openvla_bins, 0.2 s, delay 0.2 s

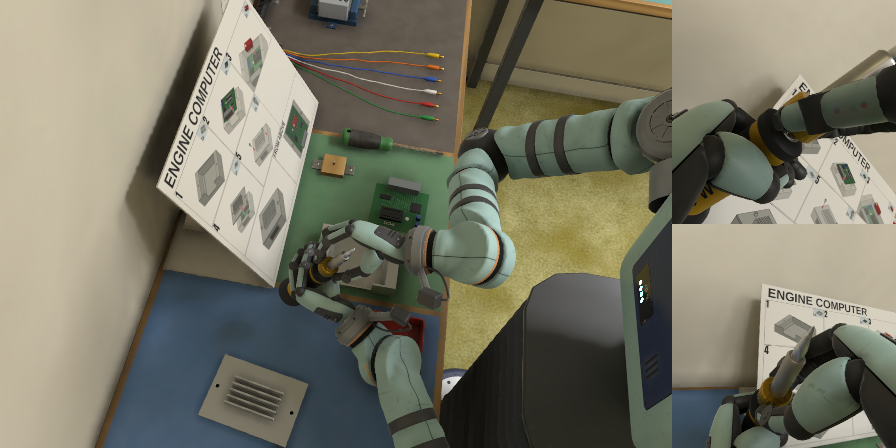R -8 58 827, -69 53 49, -60 -80 0, 22, tips 12 22 104, 18 57 105, 4 57 105. L -40 36 878, -16 -94 30, 96 -7 28, 0, tips 12 -41 100, 17 -34 102, 3 -37 102. Base. Camera 1736, 6 -50 -86

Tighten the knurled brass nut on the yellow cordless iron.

128 128 128 128 128 128 114 128 124 128 128 134 128 128 132 128 128 128 128 128 128 128 0 128 128 128 128 128 128 128 128 128 128 128 128
